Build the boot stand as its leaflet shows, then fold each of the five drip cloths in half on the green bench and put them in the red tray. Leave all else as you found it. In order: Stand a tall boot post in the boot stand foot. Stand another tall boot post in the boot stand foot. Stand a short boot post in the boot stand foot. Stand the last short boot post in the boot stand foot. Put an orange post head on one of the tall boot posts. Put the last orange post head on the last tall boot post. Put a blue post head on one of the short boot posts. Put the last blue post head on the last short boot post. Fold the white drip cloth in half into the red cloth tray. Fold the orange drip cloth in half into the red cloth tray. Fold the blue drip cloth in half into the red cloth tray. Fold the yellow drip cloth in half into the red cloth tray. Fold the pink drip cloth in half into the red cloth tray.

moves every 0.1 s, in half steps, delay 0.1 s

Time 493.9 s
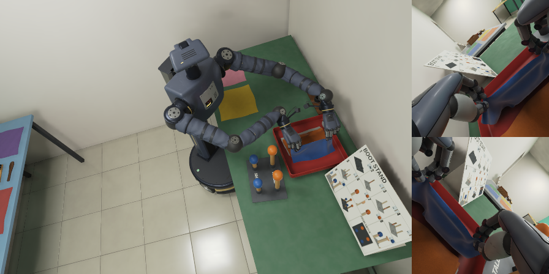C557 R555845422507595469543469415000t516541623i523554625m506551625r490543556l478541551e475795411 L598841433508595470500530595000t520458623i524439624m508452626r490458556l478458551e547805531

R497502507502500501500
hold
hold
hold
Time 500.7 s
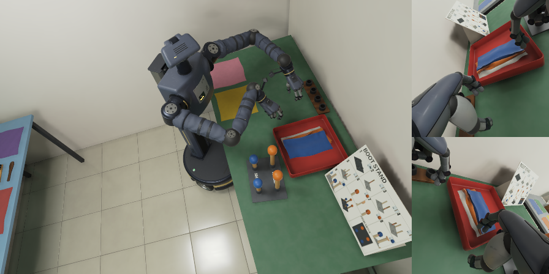C557 R531834474502600497583497444055t515511624i523582626m506582625r490541566l479539560e472790421 L564834505502600497450503587055t514488625i523418625m506418625r490460566l479461559e511794603

B447496577
L497498501 B447496577
R498500499 B448496574
B451497571
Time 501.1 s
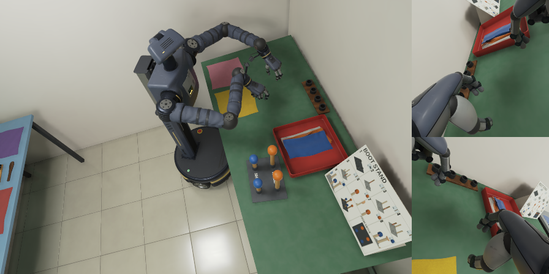C557 R516834511503600497593496464055t515511624i523582626m506582625r490541566l479539560e470790445 L541834548503600498432504573055t514488625i523418625m506418625r490460566l479461559e467794631

R501500498502498501500 B455497564
R501500496 L502500494 B461498557
B467498548
B474499537
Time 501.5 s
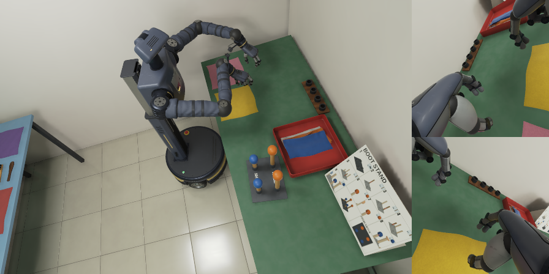C557 R492834543503600499599497486055t515511624i523582626m506582625r490541566l479539560e464790466 L508834585504600498417504556055t514488625i523418625m506418625r490460566l479461559e424794648

R504502495 B482499525
L503502497 B491499513
R506502496500502500500 L507502494
hold
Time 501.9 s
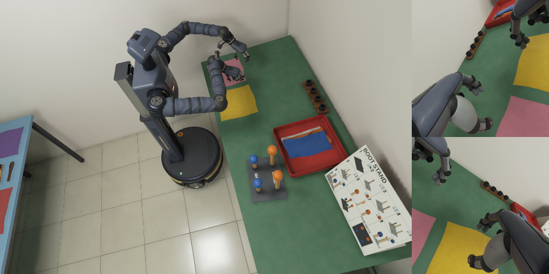C557 R481834552503600499600496494055t515511624i523582626m506582625r490541566l479539560e460790473 L494834596504600499413504549055t514488625i523418625m506418625r490460566l479461559e405794652

hold
hold
hold
hold
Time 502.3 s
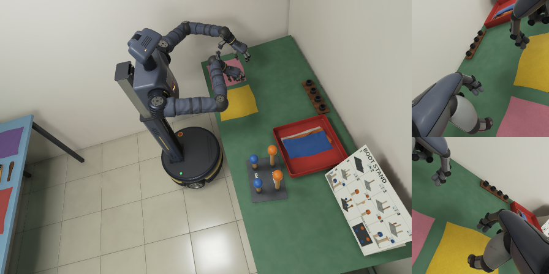C557 R482834552503600499600497494055t515511624i523582626m506582625r490541566l479539560e460790473 L495834595503600499413504549055t514488625i523418625m506418625r490460566l479461559e406794651

hold
B500500500
R498502493500498500500 L496502494500498500500
R497506484500496500500 L492506486500496500500
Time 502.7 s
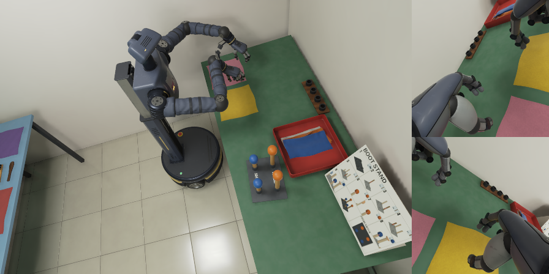C557 R482834552503600499600497494055t515511624i523582626m506582625r490541566l479539560e460790473 L495834595503600499413504549055t514488625i523418625m506418625r490460566l479461559e406794651

R499512474500494500500 L487510478500492500500
R499514468499492502500 L485514473501490503500
R498518459501488503500 L479520464501488503500
R497522452501486503500 L476522457499486502500
